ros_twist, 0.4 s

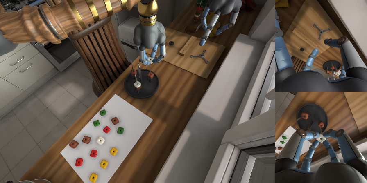R 584 3 201, 0 0 -100, 96 29 0, 27, tips 0 -23 178, 23 0 178, 0 23 177, -23 0 178. L 675 367 198, 0 0 -100, 98 20 0, 36, tips 0 28 179, 146 0 157, 0 -28 179, -146 0 157. Camera 904 -294 637, -44 26 -86, 66 74 -11

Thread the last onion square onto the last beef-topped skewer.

right_twist: {linear: {x: -0.013, y: 0.007, z: -0.018}, angular: {x: 0.00, y: 0.00, z: 0.00}}
right_gripper: {position: 0.012}
right_thumb: {thumb_x: 0.000, thumb_y: 0.000, thumb_z: 0.000}
right_index: {index_x: 0.000, index_y: 0.000, index_z: 0.000}
right_middle: {middle_x: 0.000, middle_y: 0.000, middle_z: 0.000}
right_ring: {ring_x: 0.000, ring_y: 0.000, ring_z: 0.000}
left_twist: {linear: {x: 0.000, y: 0.000, z: 0.000}, angular: {x: 0.00, y: 0.00, z: 0.00}}
left_gripper: {position: 0.036}
left_thumb: {thumb_x: 0.000, thumb_y: 0.000, thumb_z: 0.000}
left_index: {index_x: 0.000, index_y: 0.000, index_z: 0.000}
left_middle: {middle_x: 0.000, middle_y: 0.000, middle_z: 0.000}
left_ring: {ring_x: 0.000, ring_y: 0.000, ring_z: 0.000}
